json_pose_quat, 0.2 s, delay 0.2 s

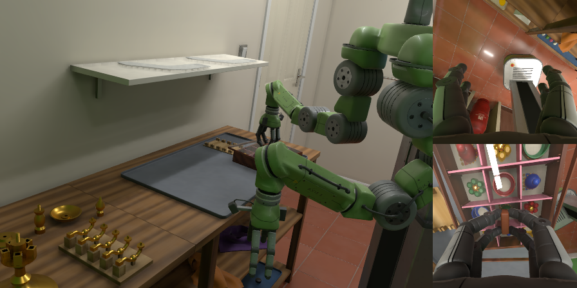R 278 -635 91, 1 1 -100, -76 66 0, 7, tips 18 -11 146, 18 12 146, -18 12 146, -18 -11 146. L 363 216 86, 0 0 -100, 0 -100 0, 126, tips 18 74 147, 18 -74 147, -18 -74 147, -18 74 147. Base. Camera 494 1068 657, 1 -95 -33, -99 -4 11
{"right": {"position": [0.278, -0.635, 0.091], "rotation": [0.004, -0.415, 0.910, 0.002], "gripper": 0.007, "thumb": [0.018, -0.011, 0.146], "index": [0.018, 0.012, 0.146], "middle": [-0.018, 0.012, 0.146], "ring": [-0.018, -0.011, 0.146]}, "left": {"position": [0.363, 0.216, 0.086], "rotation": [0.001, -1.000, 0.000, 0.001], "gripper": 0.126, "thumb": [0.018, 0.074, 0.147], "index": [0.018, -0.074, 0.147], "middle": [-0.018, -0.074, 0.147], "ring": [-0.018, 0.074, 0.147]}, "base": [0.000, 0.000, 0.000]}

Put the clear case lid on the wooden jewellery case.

{"right": {"position": [0.259, -0.655, 0.092], "rotation": [0.000, -0.452, 0.892, -0.001], "gripper": 0.000, "thumb": [0.018, 0.015, 0.131], "index": [0.018, -0.025, 0.122], "middle": [-0.018, -0.024, 0.123], "ring": [-0.018, 0.025, 0.122]}, "left": {"position": [0.363, 0.217, 0.086]}}
